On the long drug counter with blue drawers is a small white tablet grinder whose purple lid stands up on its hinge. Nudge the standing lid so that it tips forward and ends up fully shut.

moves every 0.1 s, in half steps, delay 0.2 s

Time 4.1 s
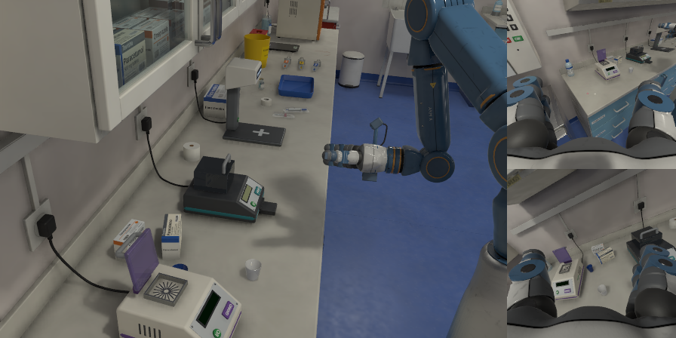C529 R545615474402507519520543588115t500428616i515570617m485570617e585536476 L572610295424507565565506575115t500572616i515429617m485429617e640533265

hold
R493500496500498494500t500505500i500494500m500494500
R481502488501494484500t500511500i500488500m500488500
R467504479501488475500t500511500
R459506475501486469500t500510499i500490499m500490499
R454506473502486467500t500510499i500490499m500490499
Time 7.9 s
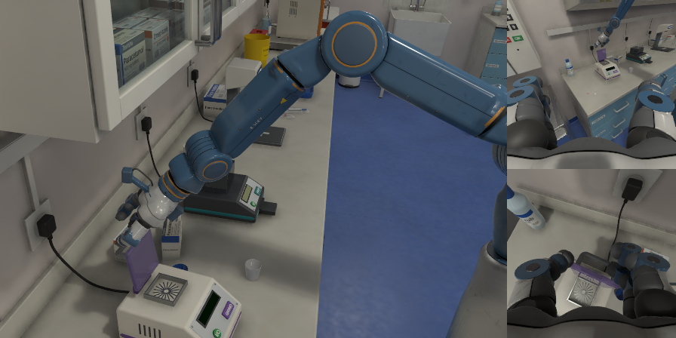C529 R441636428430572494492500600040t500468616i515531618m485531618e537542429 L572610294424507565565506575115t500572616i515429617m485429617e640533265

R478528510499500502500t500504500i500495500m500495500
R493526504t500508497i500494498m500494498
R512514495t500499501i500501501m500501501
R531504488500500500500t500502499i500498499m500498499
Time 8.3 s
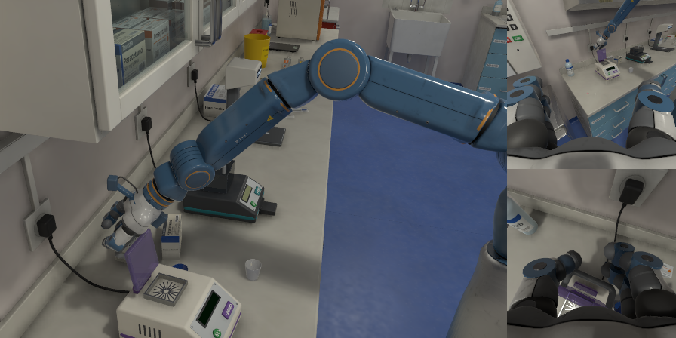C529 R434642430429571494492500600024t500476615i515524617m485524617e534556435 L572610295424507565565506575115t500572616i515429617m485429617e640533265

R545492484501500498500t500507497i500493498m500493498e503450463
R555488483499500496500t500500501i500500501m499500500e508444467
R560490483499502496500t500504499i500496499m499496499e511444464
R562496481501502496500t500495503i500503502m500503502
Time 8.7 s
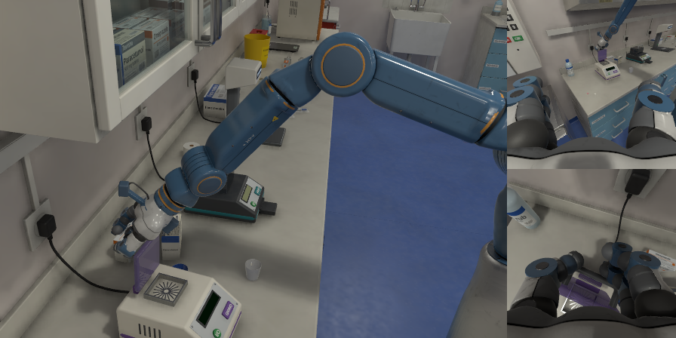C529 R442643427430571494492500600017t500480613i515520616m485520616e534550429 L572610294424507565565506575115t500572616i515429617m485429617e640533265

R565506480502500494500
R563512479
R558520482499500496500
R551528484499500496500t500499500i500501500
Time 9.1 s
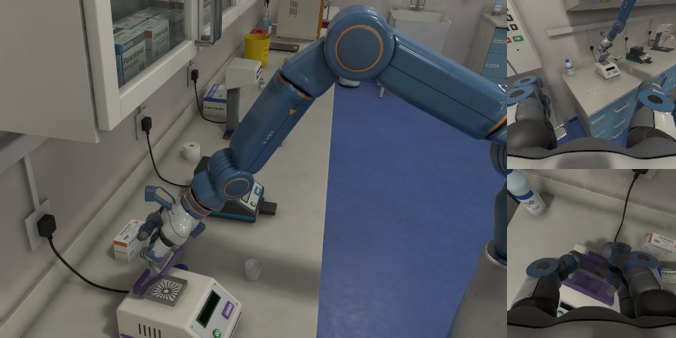C529 R455642423432573495492500600021t500478616i515521617m485522617e536540420 L572610294424507565565506575115t500572616i515429617m485429617e640533265

R539532489
R528532492
R516530495
R509528497
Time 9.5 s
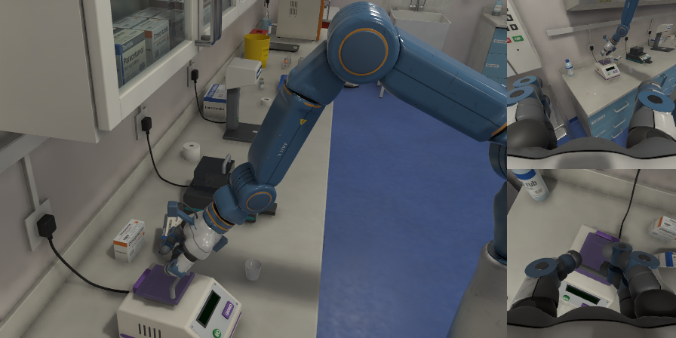C529 R465649420434575495492500600024t500476616i515522617m485522618e536539414 L572610294424507565565506575115t500572616i515429617m485429617e640533265

R504526499
R502524499e493518502
R503526497501500498500
R503530497m494501501
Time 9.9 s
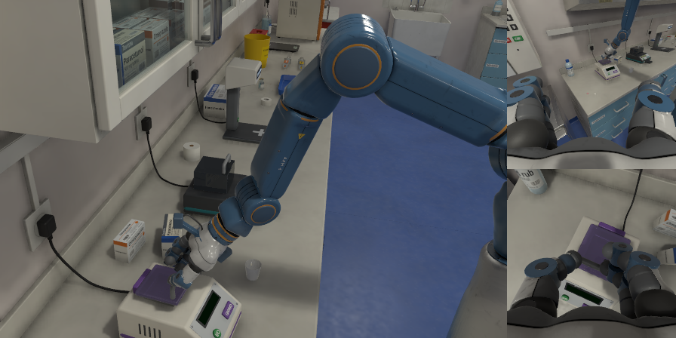C529 R467654420433574495492500600023t500476616i515523617m489522617e534543412 L572610294424507565565506575115t500572616i515429617m485429617e640533265

hold
R499518496m489503502
Rm488503503
Rm487504503
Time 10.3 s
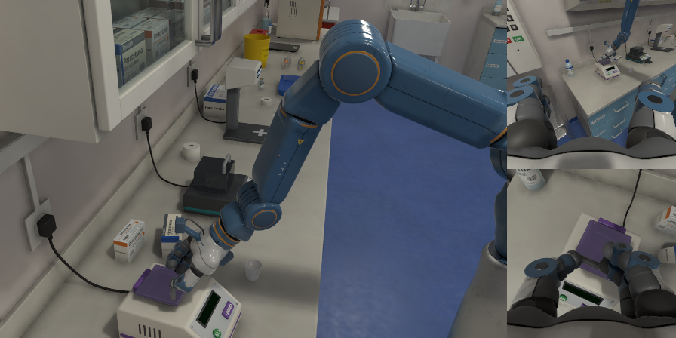C529 R468656420433574496493499600023t500476616i515523617m493520615e533545412 L573610294424507565565506575115t500572616i515429617m485429617e640533265

R499512496t500497500i500503500m486507503
R504486493t500491500i500509500m484514503
R514456494t500486500i500514500m484522502
R533432502t500482500i500518500m487527499e532432499
R553418506t500481500i500520500m497524498e544420501
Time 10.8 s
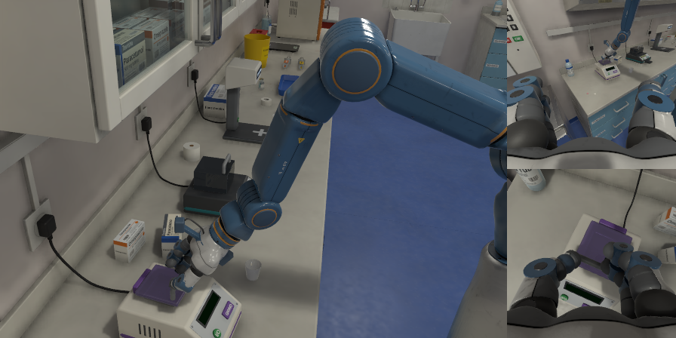C529 R468654419434575496492499600028t500474616i515525617m489525617e533543411 L572610294424507565565506575115t500572616i515429617m485429617e640533265

R570424509t500480500i500521500m505518499
R578438511t500480500i500521500m506514500
R574452512t500480500i500521500m506514500
R564464511t500480499i500520499m503516500
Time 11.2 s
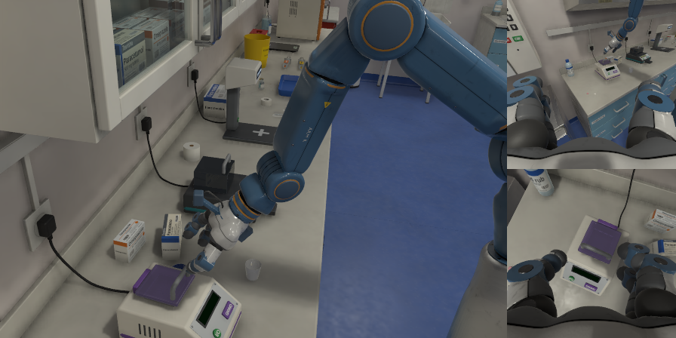C529 R479639420434575495492500600071t500454616i515544618m479551617e542527412 L572610294424507565565506575115t500572616i515429617m485429617e640533265

R538480505t500486499
R514494502
hold
Rt500499500
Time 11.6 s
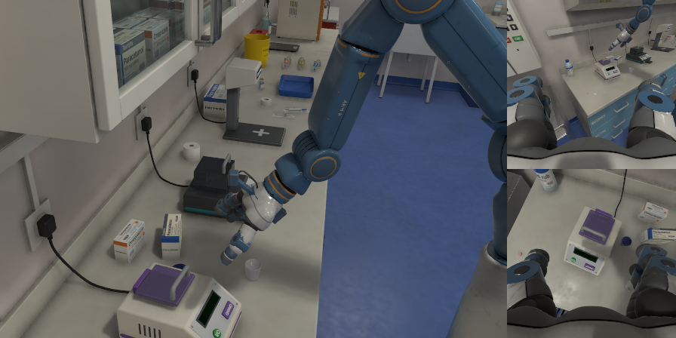C529 R492631422434575495492500600113t500431616i515567618m484568618e551517415 L572610295424507565565506575115t500572616i515429617m485429617e640533265

hold
hold
R502498501
hold
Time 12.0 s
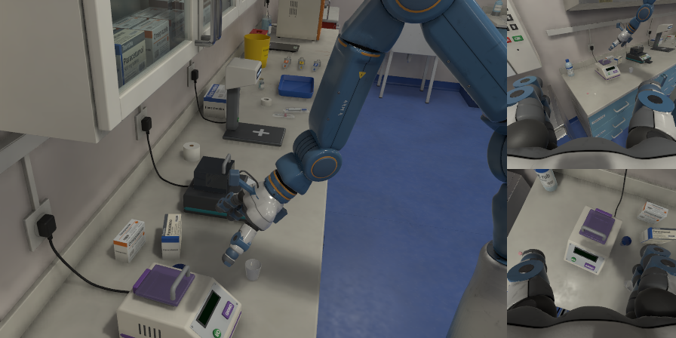C529 R492631422434575495492500600115t500428616i515570617m484570617e551517415 L572610294424507565565506575115t500572616i515429617m485429617e640533265

hold
hold
hold
hold
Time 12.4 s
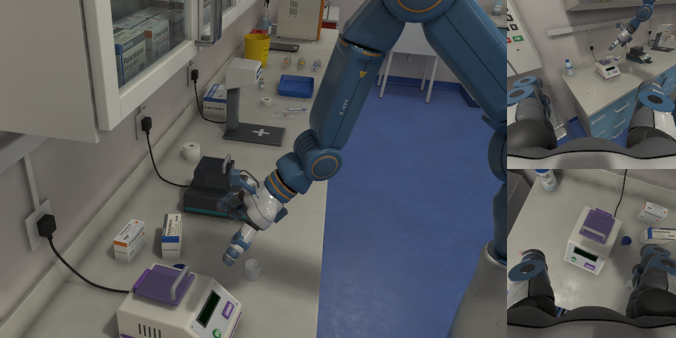C529 R492631422434575495492500600115t500428616i515570617m484570617e551517415 L572610294424507565565506575115t500572616i515429617m485429617e640533265

hold
hold
hold
hold
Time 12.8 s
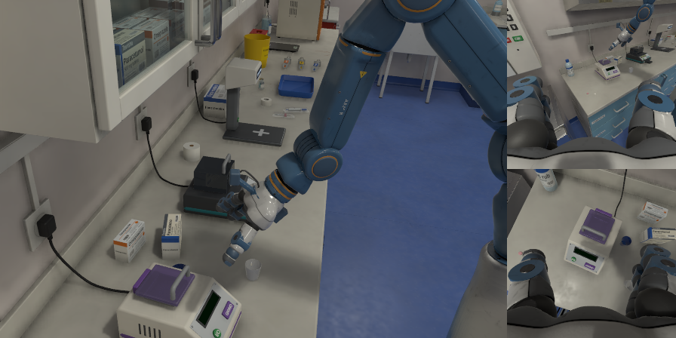C529 R492631422434575495492500600115t500429616i515570617m484570617e551517415 L572610294424507565565506575115t500572616i515429617m485429617e640533265

hold
hold
hold
hold
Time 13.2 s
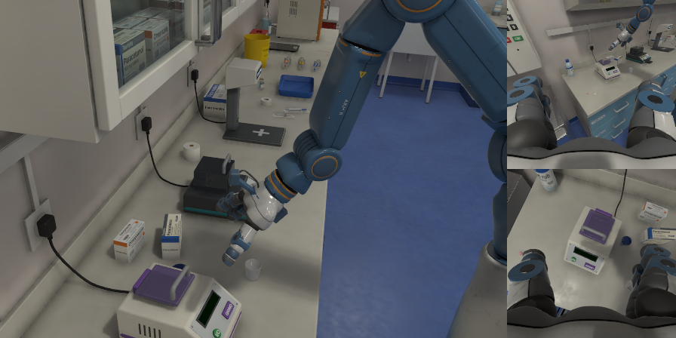C529 R492631422434575495492500600115t500429616i515570617m484570617e551517415 L572610294424507565565506575115t500572616i515429617m485429617e640533265

done
